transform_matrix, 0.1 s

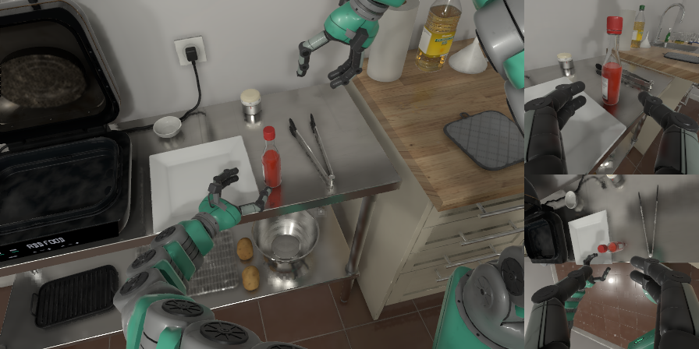R 521 -343 329, 45 9 -89, -71 -56 -41, 54, tips 0 -36 146, 12 34 147, -12 34 147. L 624 -202 94, -7 -98 -19, -100 8 0, 75, tips 0 47 145, 12 -45 147, -12 -45 147. Camera 303 232 746, 36 -55 -76, -88 -48 -7
right matrix: 0.538 -0.714 0.447 0.521 -0.821 -0.564 0.088 -0.343 0.189 -0.415 -0.890 0.329; gripper: 0.054; thumb: 0.000 -0.036 0.146; index: 0.012 0.034 0.147; middle: -0.012 0.034 0.147
left matrix: -0.016 -0.997 -0.073 0.624 -0.190 0.075 -0.979 -0.202 0.982 -0.001 -0.190 0.094; gripper: 0.075; thumb: 0.000 0.047 0.145; index: 0.012 -0.045 0.147; middle: -0.012 -0.045 0.147

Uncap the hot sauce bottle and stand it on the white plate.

right matrix: 0.536 -0.716 0.447 0.522 -0.824 -0.559 0.091 -0.343 0.185 -0.417 -0.890 0.329; index: 0.012 0.035 0.147; middle: -0.012 0.035 0.147
left matrix: -0.014 -0.997 -0.074 0.624 -0.191 0.075 -0.979 -0.210 0.982 0.000 -0.191 0.092; gripper: 0.073; thumb: 0.000 0.044 0.145; index: 0.012 -0.043 0.147; middle: -0.012 -0.043 0.147
